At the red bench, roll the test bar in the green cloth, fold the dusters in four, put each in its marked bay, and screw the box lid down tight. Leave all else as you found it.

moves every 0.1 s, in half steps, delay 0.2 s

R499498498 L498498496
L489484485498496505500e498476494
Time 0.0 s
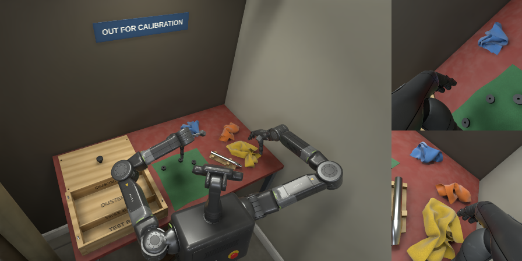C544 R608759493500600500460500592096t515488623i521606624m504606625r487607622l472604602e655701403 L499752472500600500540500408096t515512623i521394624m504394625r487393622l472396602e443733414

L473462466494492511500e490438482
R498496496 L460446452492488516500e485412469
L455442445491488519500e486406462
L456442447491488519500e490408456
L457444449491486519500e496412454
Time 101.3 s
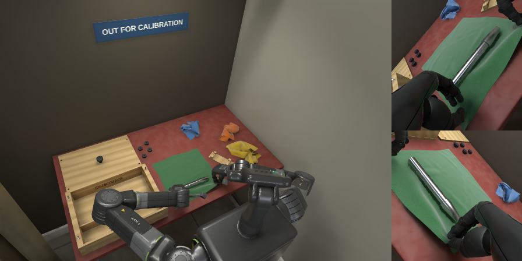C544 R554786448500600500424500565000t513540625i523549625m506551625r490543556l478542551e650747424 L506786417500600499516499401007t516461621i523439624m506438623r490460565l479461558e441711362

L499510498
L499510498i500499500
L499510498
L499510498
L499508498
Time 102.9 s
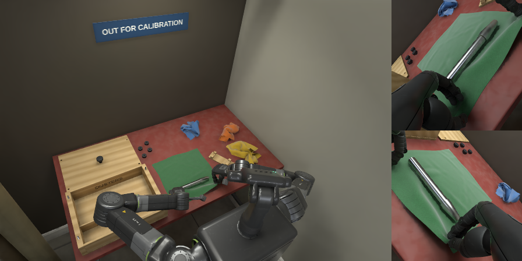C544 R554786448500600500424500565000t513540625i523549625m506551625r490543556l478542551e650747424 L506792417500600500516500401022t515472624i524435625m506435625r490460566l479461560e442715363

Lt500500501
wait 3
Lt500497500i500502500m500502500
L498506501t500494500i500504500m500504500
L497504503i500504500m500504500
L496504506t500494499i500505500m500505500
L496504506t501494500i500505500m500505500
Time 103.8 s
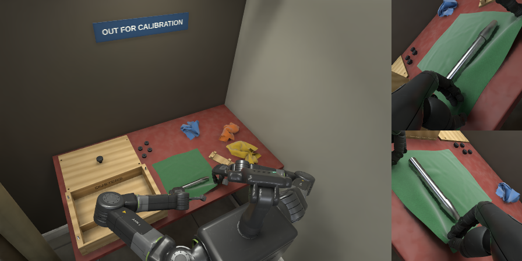C544 R554786448500600500424500565000t513540625i523549625m506551625r490543556l478542551e651747424 L506792417500600500516500401016t514469625i524437625m506437625r490460566l479461560e442715363

L498504505i500505500m500505500
L497504503t500496500i500505500m500505500
L497504503t500494500i500505500m500505500
L498504505t500494500i500505500m500505500
Lt500493500i500506500m500505500
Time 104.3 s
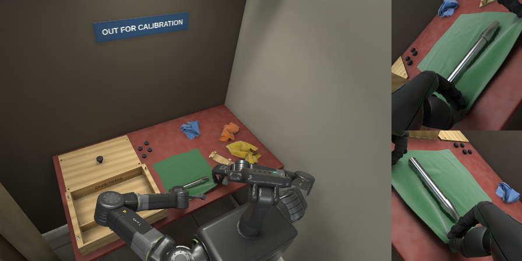C544 R554786448500600500424500565000t513540625i523549625m506551625r490543556l478542551e651747424 L506792419500600500516500401002t515462625i524444626m506445625r490460566l479461560e442715363

Lt501493499i500506499m500505500
Lt501494499i500506499m500506500
Lt502483494i497508497m499508496r500500498l500500499
Lt504466485i494515493m498515491r500500497l501500497
L498506496t506455477i493518491m497520487
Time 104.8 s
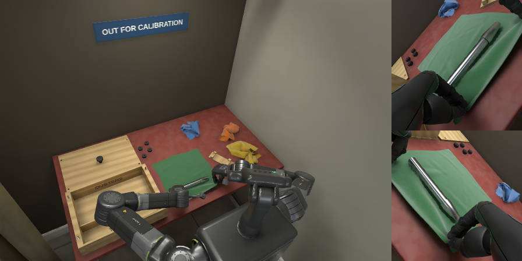C544 R554786448500600500424500565000t513540625i523549625m506551625r490543556l478542551e651747424 L505792420500600500516500401000t515460626i525451625m506450627r490460566l478461560e442715363

Lr500500497l501499497
Li493513493m497519488r500500497l501500497
Lr500500497l500500498
L499498498r500500497l500500498
L497494499r500500497l500500498
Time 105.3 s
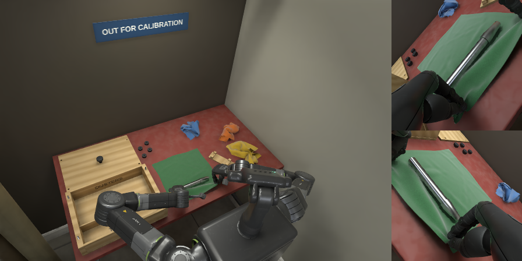C544 R554786448500600500424500565000t513540625i523549625m506551625r490543556l478542551e651747424 L505792420500600500516500401000t515453624i524454624m506452625r490460562l479461555e442715363

L497490499t505463479l500499498
L497484499r500499498l500499498
L498478501
L497476503r499499498l500499499
L495476504r499499499l500499499
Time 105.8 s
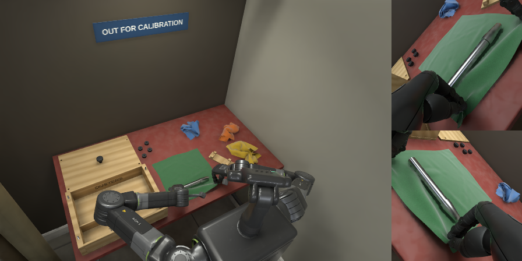C544 R554786448500600500424500565000t513540625i523549625m506551625r490543556l478542551e651747424 L505790420500600500516500401000t515452624i524454624m506453625r491459558l479460552e442714363

L496482502
L498490501r500498499
hold
hold
hold
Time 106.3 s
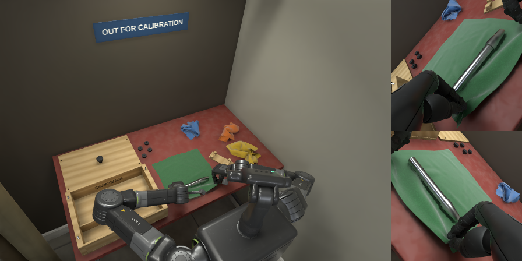C544 R554786448500600500424500565000t513540625i523549625m506551625r490543556l478542551e651747424 L505786421500600500516500401000t515452624i524454624m506453625r490458556l478458551e441711363

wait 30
R496492506494500496500 L493492505494500496500
R494484516486500493500 L487486510486500493500
R491480519483498490500 L483484516483500490500
R491482519483498490500 L483484516482500488500e499472498
R489484520483500490500 L483484516482498488500
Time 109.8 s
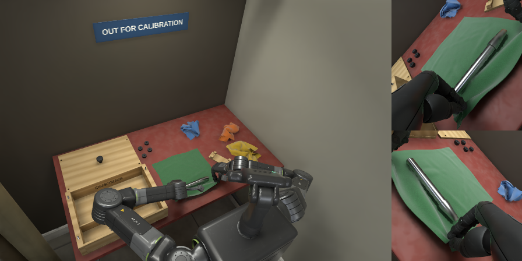C544 R553784450503600494424507565000t513540625i523549625m506551625r490543556l478542551e648747426 L503784422503600494516493402000t515452624i524454624m506453625r490457556l478458551e441709362

R490486522480500489500t507540478 L485486517480498489500
R490488522480500489500 L485488517480500489500
R490490522480500489500 L486490519480500489500
R487492521479500487500 L486492519480500489500
R487492521479500487500 L486494519480500489500
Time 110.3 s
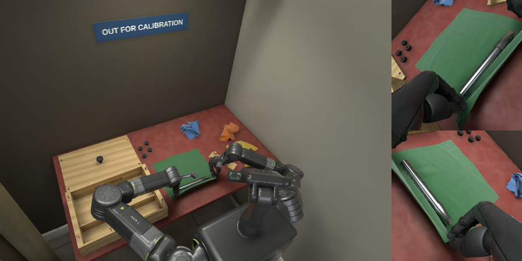C544 R551781455513596477426525562000t513540625i523549625m506551625r490543556l478542551e639746433 L500781426513596476515475404000t515452624i524454624m506453625r490457556l478458551e441704362

R488492523480500489500 L484494520479500487500
R489494520483500490500 L485494517482500488500
R492496512488500492500 L491494510488500492500
hold
hold
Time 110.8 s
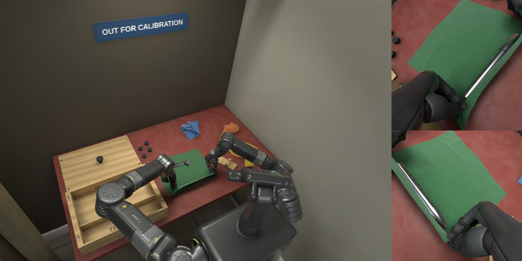C544 R548780460522589460429543556000t513540625i523549625m506551625r490543556l478542551e627745438 L497780431523589460511457410000t515452624i524454624m506453625r490457556l478458551e443706365

R501496497
hold
hold
hold
hold
hold
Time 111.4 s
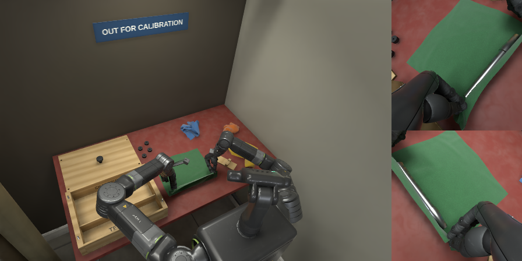C544 R548780461523588459429544555000t514540625i523549625m506551625r490543556l478542551e625745439 L497780431523588459511456411000t515452624i524454624m506453625r490457556l478458551e444706366

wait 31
R495502509497500499500 L494504507497500499500
R490508517495500498500 L487508516495500498500
R486510523494500496500 L486512523494500496500e513512516
R486510523494500496500 L486510523494500496500e517508519
R487512521494500496500 L485512521492500497500
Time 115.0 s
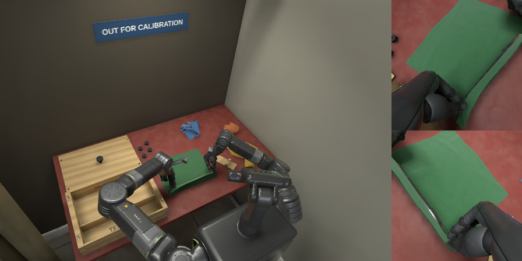C544 R547781463524587457430546554000t514541625i523549625m506551625r490543556l478542551e623745440 L495781434524587457511454412000t515452624i524454624m506453625r490457556l478458551e445707367

R488512518494500496500 L486512519494500496500
R490516517494500496500 L488516518494500496500
R488516518497500497500 L490516517
R489518515497500497500i495482491 L489518515497500499500
R489518515497500497500 L489520515497500499500
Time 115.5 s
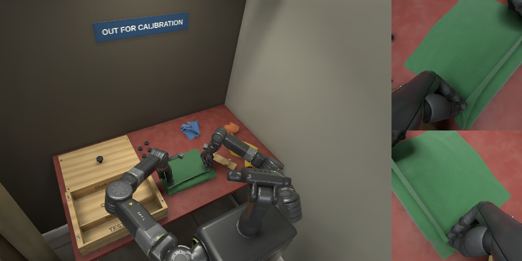C544 R544785469527583452432552551000t514541625i523549625m506550625r490543556l478542551e615745442 L492785440527583452509448415000t515452624i524454624m506453625r490457556l478458551e449711372

R489520515 L491520515495500498500
R490518513497500499500 L493518514497500497500
R494510507i494483491 L495510509
L496502502500500500500
hold
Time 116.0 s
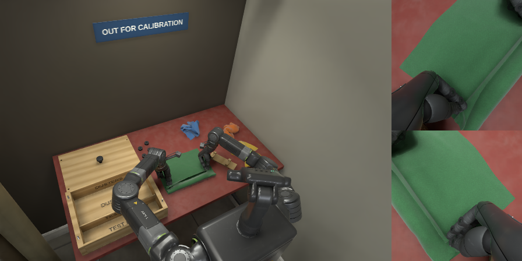C544 R541790473529581449433555549000t514541625i524549625m506550625r490543556l478542551e609745442 L490790444529581449508445417000t515452624i524454624m506453625r490457556l478458551e453716375

hold
hold
hold
Rt506538479 Lt505464480m498517489
R499498498499500498500t504527486i496491495m499490493r500499502l500499501 Lt503476488i496508496m499509493r500501502l500500501
Rt502505496i500506500m500505498r500499504l500499503 Lt501502498i499494500m500491500r500501504l501502505
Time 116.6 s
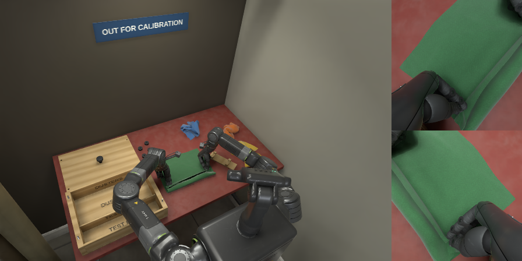C544 R541790473529581449433555550000t514541625i524549625m506550625r490543556l478542551e608745442 L490790444529581449508445417000t515452624i524454624m506453625r490457556l478458551e454717376

R498498501t501488499i500510499m502515500r500497507l501498507 L499498498t500521501i500483501m501483500r500503507
Rt502484501i500514500m503517502r500498507 L498498501t501518501i500482501m501486501r500502507l501502506
R498496501t501482502i500514500m503513502r500499505 L498498501t500522503i500486501m501487502
R496496502t500492501i500508501m502510502r500500502l500500502 L497496503t500509500m500492501l500500503
R495496504t500499500m502508501r500500502l500500502 L497496503m500493501r500500502
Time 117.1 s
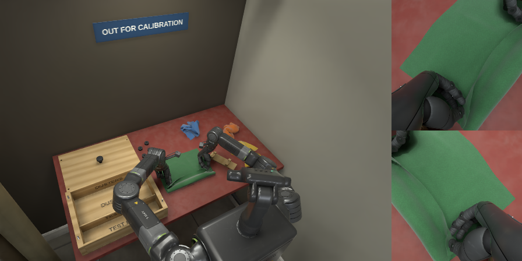C544 R541790474529581449433556549011t515534624i524559625m506560624r490540563l479539557e607745442 L489790444529581449508445417008t515464624i524440625m506441624r490460563l479461557e454717376

R495492504503500503500i500499500m501507501 L495492504503500501500m500494501
R495486504509500505500m500506501 L495486504508500503500m501495501
R497476503516500508500 L495474504516500508500m501495501
R499464498523500512500m499499500 L499464498523500512500m500501500
R503456492526500515500m499496500 L502456490526500515500e469454474
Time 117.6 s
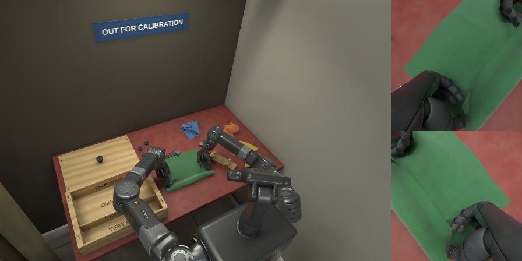C544 R540789475528583451432553551026t515527624i524567625m508570625r490540566l479539560e607744443 L488789446528583451508447416024t515472624i524434625m506432625r490460566l479461560e454716376

R505456487526500515500m499495500 L505456487526500515500e475448476
R504472490517500510500 L504472490517500510500m500501500e485468485
R502488495 L502488495
hold
hold
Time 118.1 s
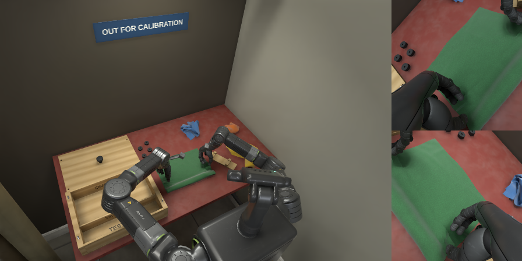C544 R541780475518593469427534560024t515527624i524566625m506567626r490540566l479539560e618744441 L489780445518593469513466407024t515472624i524434625m506433625r490460566l479461560e447705370

hold
hold
hold
R502496495 L502498495
hold
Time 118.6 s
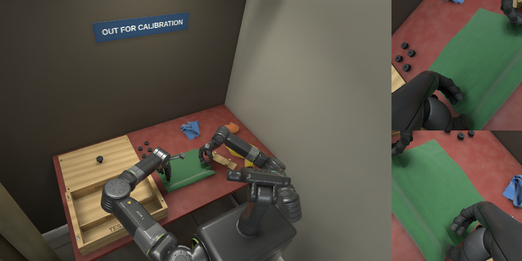C544 R540780475518593469427534560024t515527624i524566625m506566625r490540566l479539560e618744441 L489780446518593469513466407024t515472624i524434625m506433626r490460566l479461560e447705370

hold
hold
Rt504502500i501504501m500501500
Rt527513498i502524501m500512503r500500505l500500501
Rt546532485i503549492m500545502r498507532l500500514
Rt546549469i502559480m499563493r494547553l492521540
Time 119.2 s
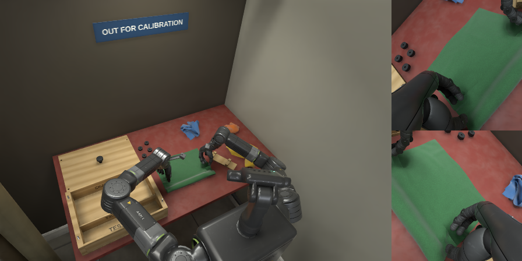C544 R541780475518593469427534560025t518528624i524569626m506567626r490540566l479539560e618744441 L489780445518593469513466407024t515472624i524434625m506433626r490460566l479461560e447705370

Rt521557457i501550473m498568474r489592533l482564536
Rt496547462i500526482r491593499l478577511
Rt486528478m499520484r500553482l488556489
Rt491512490i500505495m500506494r503515489l498523487
Rt495504498m500503497r502508492l502508493
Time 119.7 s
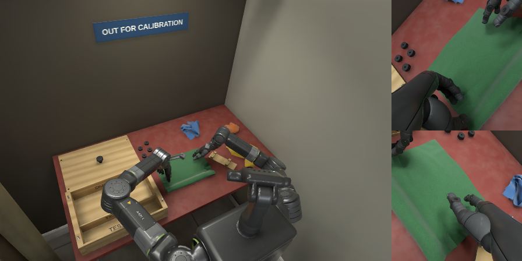C544 R541780475518593469427534560032t564597578i527639601m505649606r479633609l459607598e618744441 L489780445518593469513466407024t515472624i524434625m506433626r490460566l479461560e447705370

Rl502504496
Rt498501500r500505495l500504496
hold
hold
hold
hold
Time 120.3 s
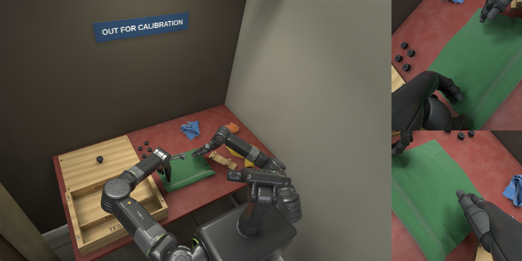C544 R541780475518593469427534560028t556605573i527643597m505653602r482645597l460623585e618744441 L489780445518593469513466407024t515472624i524434625m506433626r490460566l479461560e447705370

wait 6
R499498498
hold
hold
R494502481513504505500 L477470497509500505500
R491506463523506512500 L457442496517500510500
R492506449528506514500 L446426496521500513500
R491504447529508516500 L448430496521502515500
R490508450527508517500 L445432499520502516500e477464460
R490512454527506517500 L444434502519500514500e479466461
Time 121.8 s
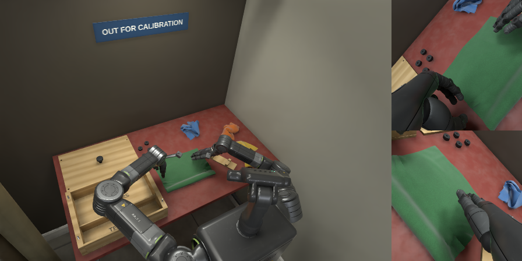C544 R539782468509598483428518567028t556605573i527643597m505653602r482645597l460623585e624747438 L480770445511597479515478404024t515472624i524434625m506433626r490460566l479461560e443700364

R488514455526506515500 L440438506517500510500e483470464
R485516454526508515500 L434446508516500506500
R476526447525508518500 L428452511515500505500
R468534444526508520500e500550459 L432456513514500503500
R465542443524510520500e492556451 L456474508
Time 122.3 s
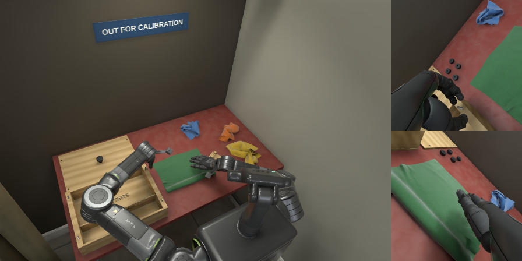C544 R535785457494600507432490573029t556605573i527643597m505653602r482645597l460623585e632755431 L464754448501600495516495401024t515472624i524434625m506433626r490460566l479461560e437693355

R463544444525510522500
R462546446525508522500
R466544449523508519500 L504498498
R477528466516506513500
hold
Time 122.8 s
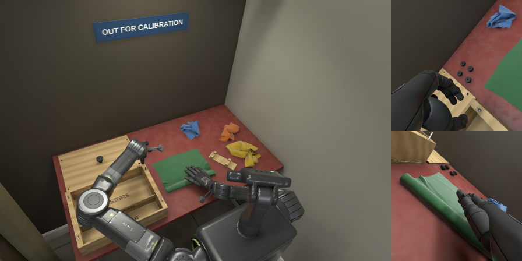C544 R525797444477593529442463573029t556605573i527643597m505653602r482645597l460623585e630769417 L456750450500600500516500401024t515472624i524434625m506433626r490460566l479461560e435692351

hold
hold
hold
hold
R503498501 L503498501
hold
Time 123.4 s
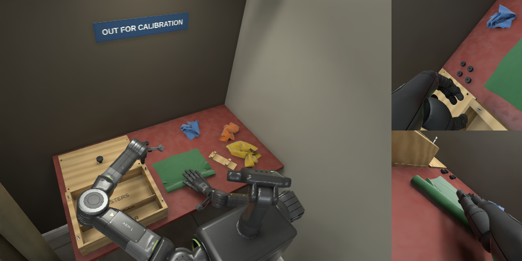C544 R522799442474590534445457572029t556605573i527643597m505653602r482645597l460623585e628774411 L457750450500600500516500401024t515472624i524434625m506433626r490460566l479461560e436692351

hold
hold
hold
R501502497
R501506497
R501508497
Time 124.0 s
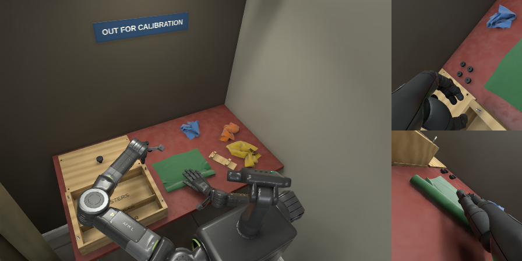C544 R523799442474590534445457572029t556605573i527643597m505653602r482645597l460623585e628774411 L457750450500600500516500401024t515472624i524434625m506433626r490460566l479461560e436692351

R502508499
R502508499
R501508497
R501506497
R501506497
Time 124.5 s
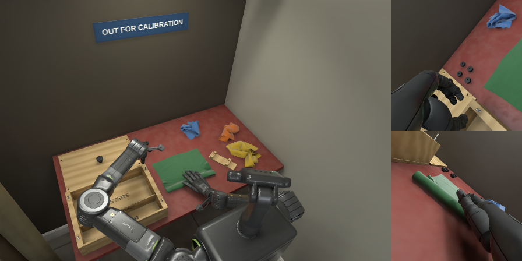C544 R523802442474590534445457572029t556605573i527643597m505653602r482645597l460623585e628775410 L457750450500600500516500401024t515472624i524434625m506433626r490460566l479461560e436692351

R502508499
R502508499
R502508499
R499506498
R499504498
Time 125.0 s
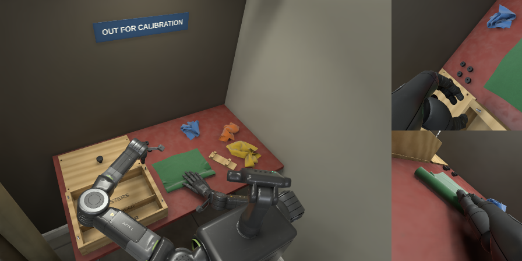C544 R523804442474590534445457572029t556605573i527643597m505653602r482645597l460623585e629775409 L457750450500600500516500401024t515472624i524434625m506433626r490460566l479461560e436692351

hold
hold
hold
hold
Re501494513
Re501478534
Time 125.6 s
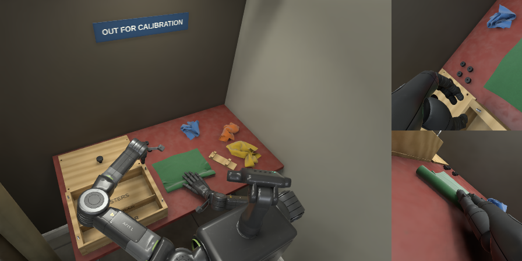C544 R523805442474590534445457572029t556605573i527643597m505653602r482645597l460623585e628775409 L457750450500600500516500401024t515472624i524434625m506433626r490460566l479461560e436692351

Re499464555
Re496456562
Re491454562
Re487452557
Re485452556
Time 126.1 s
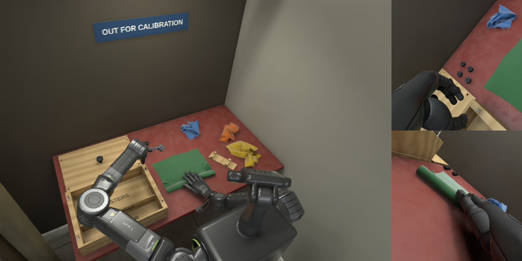C544 R523805442474590534445457572029t556605573i527643597m505653602r482645597l460623585e628769418 L457750450500600500516500401024t515472624i524434625m506433626r490460566l479461560e436692351

Re481450553
Re478450551
Re474448548
Re471448545
Re468446542
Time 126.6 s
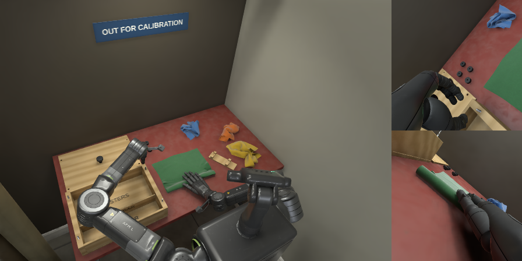C544 R523805442474590534445457572029t556605573i527643597m505653602r482645597l460623585e623757432 L457750450500600500516500401024t515472624i524434625m506433626r490460566l479461560e436692351

Re466448538
hold
hold
hold
hold
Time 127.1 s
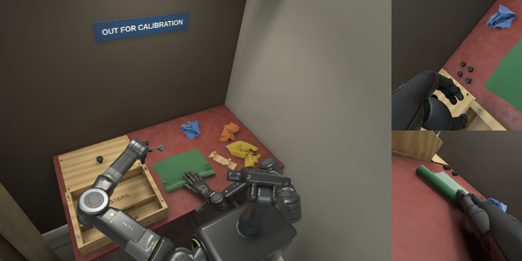C544 R523805442474590534445457572029t556605573i527643597m505653602r482645597l460623585e616745441 L457750450500600500516500401024t515472624i524434625m506433626r490460566l479461560e436692351

R501500497
hold
R502502499
R502502499
R506500493
R509500485l500499501
